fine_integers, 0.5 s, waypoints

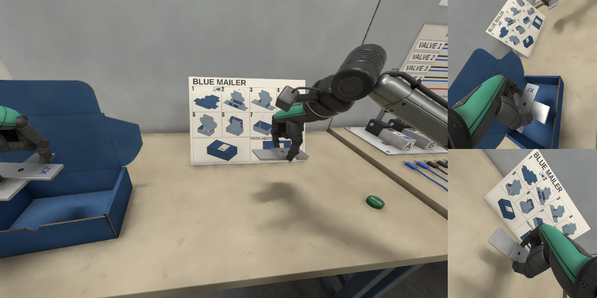R 559 -229 153, 3 -10 -99, 98 21 1, 23, tips 15 18 124, 15 67 125, 7 45 62, -10 43 56, -22 42 51. L 513 282 174, 0 0 -100, -71 71 0, 30, tips 15 -16 124, 14 -76 125, 6 -45 63, -10 -43 56, -22 -41 51. Base. Camera 224 -16 378, 83 -16 -53, -16 -99 5
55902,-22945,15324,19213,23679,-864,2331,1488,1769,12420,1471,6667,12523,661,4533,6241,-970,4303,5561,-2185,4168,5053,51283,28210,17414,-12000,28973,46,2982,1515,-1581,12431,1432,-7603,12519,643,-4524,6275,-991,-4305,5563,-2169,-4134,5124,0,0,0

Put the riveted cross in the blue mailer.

55887,-22925,15375,19212,23675,-870,790,1609,3960,11926,1867,4512,11823,662,4537,6235,-984,4240,5578,-2150,4165,5108,51265,28230,17464,-12000,28970,33,1486,1570,-3849,11942,1756,-5417,12024,642,-4526,6268,-1002,-4328,5521,-2131,-4133,5134,-1205,12954,321
